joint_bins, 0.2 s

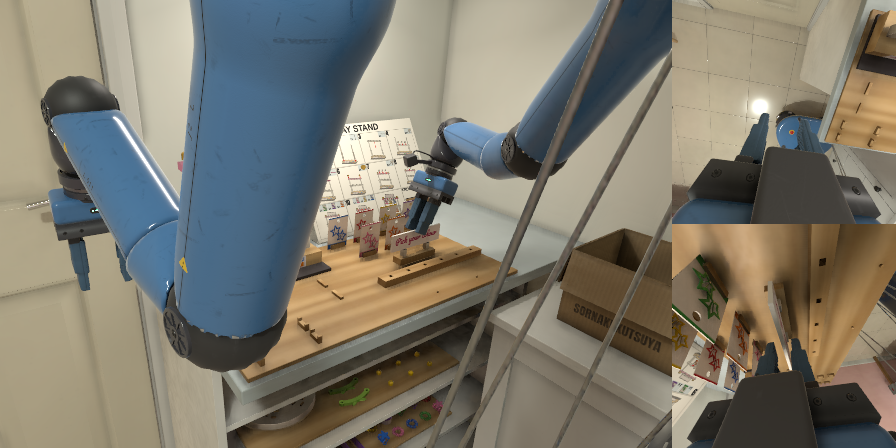R joints 26 32 57 22 -101 66, 566 -362 88, 0 42 -91, -100 0 0, 22. L joints 10 13 108 0 -114 -10, 507 289 179, 12 2 -99, 0 -100 -2, 42. Torso joints 802. Base. Camera -127 353 483, 76 -53 -37, -57 -82 2

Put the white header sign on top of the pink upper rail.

128 128 121 128 134 125 0 128 128 128 128 128 128 114 128 128 128 128
